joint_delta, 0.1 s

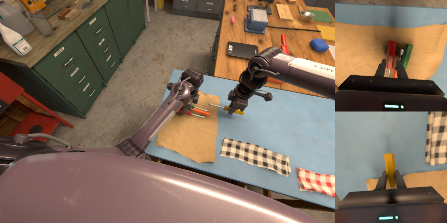R joints 93 31 -112 79 -70 7 52, 547 -188 947, 0 0 -100, -100 5 0, 24. L joints 19 -8 -24 87 2 -107 -70, 507 27 928, 0 0 -100, 100 -5 0, 28. Torso joints 822. Base. Camera 122 16 1517, 50 14 -86, 27 -96 0

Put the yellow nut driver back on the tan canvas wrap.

R494475511502494493527497 L513498523491494499484504 B500500500
